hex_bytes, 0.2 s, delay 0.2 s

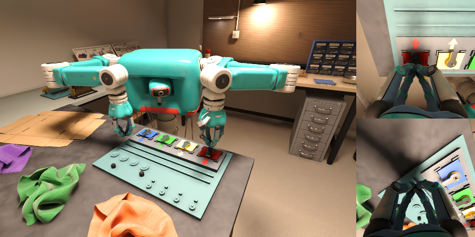R -210 354 586, 0 100 0, 93 -1 -37, 10, tips 0 -11 123, 12 0 123, 0 12 123, -11 0 123. L 99 346 498, -1 100 -1, -97 -1 -26, 0, tips 0 6 123, 8 0 124, 0 -6 124, -8 0 123. Base. Camera 1221, -1 46 89, 100 3 0

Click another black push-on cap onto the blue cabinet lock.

8EC93E81E80080453DFFF800800800800800800800800800800800800800800800800800800FF7800800800800800800800800800800800800800800800
